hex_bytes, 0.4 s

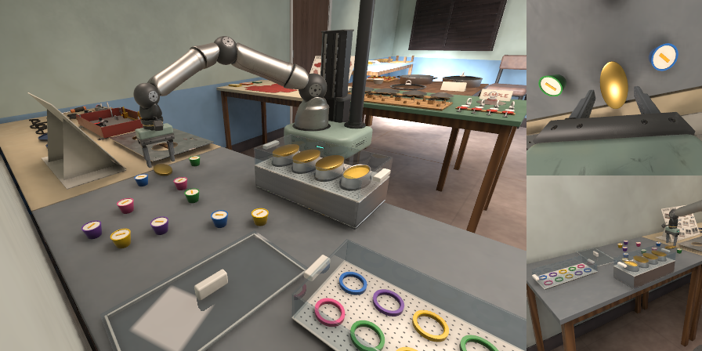R -375 361 903, 0 100 -1, -80 0 -61, 71. Base. Camera 405, -2 43 90, 100 4 0

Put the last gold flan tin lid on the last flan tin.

80080590F8008008005A6800800800
